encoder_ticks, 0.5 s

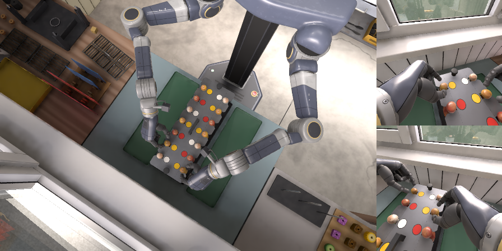R joints 38 88 -82 79 83 -48 53, 637 -75 191, 0 57 -82, 100 0 0, 16, tips 15 24 124, 15 66 126, 6 44 64, -9 41 57, -22 41 52. L joints 26 84 -72 60 81 -53 41, 696 61 192, 0 -57 -82, -100 1 0, 17, tips 15 -23 125, 15 -66 126, 6 -45 64, -10 -42 58, -22 -41 53. Torso joints 510. Base. Camera 706 85 1135, -18 -12 -98, -52 85 0
2483,3046,1115,2942,2992,1499,2652,16,15,24,124,15,66,126,6,44,64,-9,41,57,-22,41,52,2348,2999,1224,2729,2975,1446,2516,17,15,-23,125,15,-66,126,6,-45,64,-10,-42,58,-22,-41,53,510,0,0,2048

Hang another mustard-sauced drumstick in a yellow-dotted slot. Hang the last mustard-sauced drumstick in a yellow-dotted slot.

2659,3068,1139,3042,3046,1425,2549,36,15,12,124,15,82,125,6,44,73,-9,40,65,-21,38,57,2526,3018,1213,2865,3002,1380,2467,37,15,-12,124,15,-82,125,6,-44,73,-10,-40,65,-21,-39,59,513,0,0,2048
